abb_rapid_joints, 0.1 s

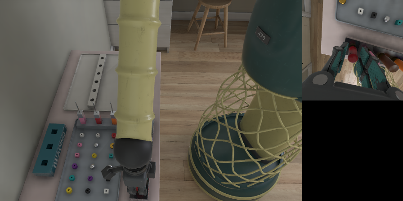R joints 120 -15 36 91 -40 -39 89, 674 210 92, 0 -1 -100, -42 -91 1, 33. Torso joints 671. Camera 716 446 796, -20 -57 -79, -94 34 0
MoveAbsJ [120.1,-15.0,35.6,90.6,-39.9,-38.9,88.9], vmax, fine, tool0;
g_MoveTo 33.0;
Set_torso [671.3];

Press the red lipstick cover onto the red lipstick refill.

MoveAbsJ [120.1,-14.8,35.7,90.6,-39.8,-39.0,88.7], vmax, fine, tool0;
g_MoveTo 34.0;
